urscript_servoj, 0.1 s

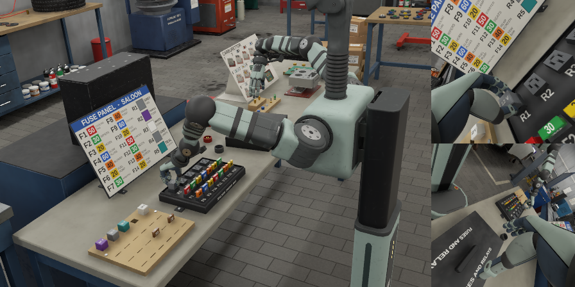R joints 123 40 12 44 4 -96 -125, 519 -427 195, 0 0 -100, -14 99 0, 81, tips 13 -10 103, 18 89 104, 3 90 105, -11 90 102. L joints 117 26 38 100 35 18 -20, 575 177 48, 1 0 -100, -100 -1 -1, 21, tips 13 -21 104, 22 -54 105, 5 -55 104, -9 -36 47. Torso joints 721. Base. Camera -356 1321 920, 48 -75 -44, -86 -51 -6
servoj([2.1401, 0.6955, 0.2069, 0.7709, 0.0659, -1.6751, -2.1796]) # right
rq_move(0) # right
set_thumb([0.013, -0.010, 0.103]) # right
set_index([0.018, 0.089, 0.104]) # right
set_middle([0.003, 0.090, 0.105]) # right
set_ring([-0.011, 0.090, 0.102]) # right
servoj([2.0500, 0.4483, 0.6611, 1.7465, 0.6118, 0.3084, -0.3413]) # left
rq_move(188) # left
set_thumb([0.013, -0.021, 0.104]) # left
set_index([0.022, -0.054, 0.105]) # left
set_middle([0.005, -0.055, 0.104]) # left
set_ring([-0.009, -0.036, 0.047]) # left
set_torso([0.721])
set_base([0.000, 0.000, 0.0000])

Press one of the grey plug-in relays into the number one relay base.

servoj([2.1551, 0.6986, 0.1979, 0.7857, 0.0659, -1.6709, -2.1808]) # right
servoj([2.0668, 0.4508, 0.6607, 1.7646, 0.6225, 0.3053, -0.3357]) # left
rq_move(225) # left
set_thumb([0.013, -0.020, 0.104]) # left
set_index([0.020, -0.054, 0.105]) # left
set_middle([0.005, -0.054, 0.104]) # left
set_ring([-0.009, -0.036, 0.048]) # left
set_base([0.000, 0.000, 0.0001])
